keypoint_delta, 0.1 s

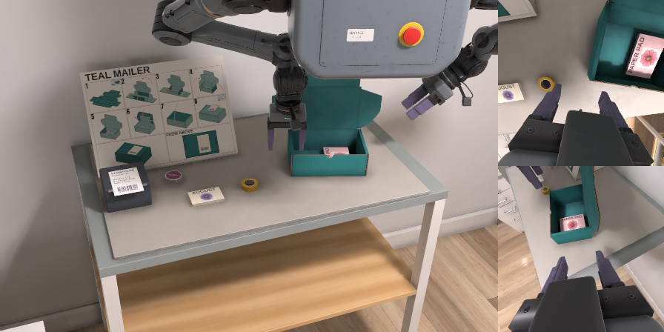R 464 840 1588, -71 71 0, 0 0 100, 55. L 103 884 1464, 0 99 14, 100 0 0, 73. Base. Camera 1016, 0 55 84, 100 0 0

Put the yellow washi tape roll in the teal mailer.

R500500500 L449503469491499500507499500 B500500500
